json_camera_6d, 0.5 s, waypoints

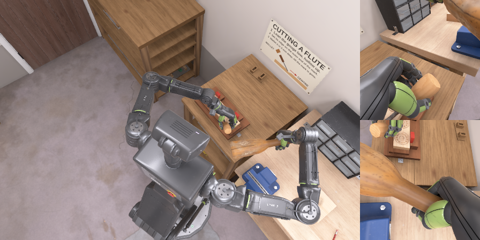R 475 135 1259, -7 74 67, -10 -67 73, 0, tips 14 48 120, 21 45 123, 5 43 122, -13 47 122, -27 47 108. L 253 39 1408, 6 77 63, -100 3 6, 32, tips 16 -23 124, 21 -71 125, 4 -69 125, -12 -65 121, -28 -67 109. Base. Camera 2278, -2 -42 -91
{"right": {"position": [0.475, 0.135, 1.259], "rotation": [-0.993, 0.012, -0.121, -0.097, -0.675, 0.732], "gripper": 0.000, "thumb": [0.014, 0.048, 0.120], "index": [0.021, 0.045, 0.123], "middle": [0.005, 0.043, 0.122], "ring": [-0.013, 0.047, 0.122], "little": [-0.027, 0.047, 0.108]}, "left": {"position": [0.253, 0.039, 1.408], "rotation": [-0.029, 0.631, -0.775, -0.998, 0.031, 0.062], "gripper": 0.032, "thumb": [0.016, -0.023, 0.124], "index": [0.021, -0.071, 0.125], "middle": [0.004, -0.069, 0.125], "ring": [-0.012, -0.065, 0.121], "little": [-0.028, -0.067, 0.109]}, "base": [0.000, 0.000, 0.000]}

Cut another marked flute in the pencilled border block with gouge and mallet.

{"right": {"position": [0.474, 0.133, 1.258], "rotation": [-0.990, 0.001, -0.144, -0.107, -0.675, 0.730], "gripper": 0.000, "thumb": [0.025, 0.082, 0.097], "index": [0.017, 0.015, 0.103], "middle": [0.005, 0.036, 0.117], "ring": [-0.013, 0.047, 0.122], "little": [-0.027, 0.047, 0.108]}, "left": {"position": [0.254, 0.036, 1.404], "rotation": [-0.024, 0.616, -0.787, -0.998, 0.035, 0.058], "gripper": 0.017, "thumb": [0.019, -0.059, 0.110], "index": [0.021, -0.050, 0.119], "middle": [0.004, -0.059, 0.121], "ring": [-0.012, -0.061, 0.120], "little": [-0.028, -0.068, 0.109]}, "base": [0.000, 0.000, 0.000]}
